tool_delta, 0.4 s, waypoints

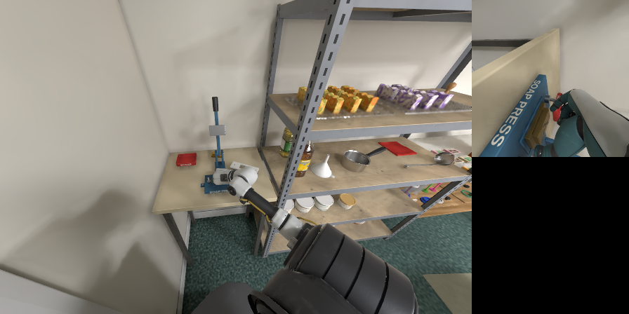R -74 606 578, -10 65 75, -99 0 -13, 45, tips 15 6 124, 15 87 126, 6 44 74, -10 40 66, -22 39 60. Base. Head -44 38. Camera 658, 0 62 78, 100 -1 0

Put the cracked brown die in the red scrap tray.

R508499507500500500490t500507500i500493500m500500499r500500500l500500500 B500500500
